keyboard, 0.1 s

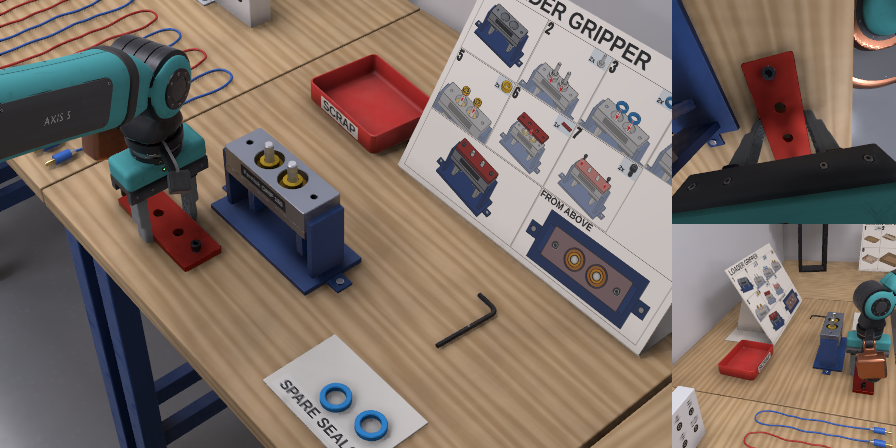R -216 941 973, 0 100 0, -78 0 -63, 56. Camera 956, 0 70 72, 100 0 0

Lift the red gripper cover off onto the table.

> f1 s1 z14
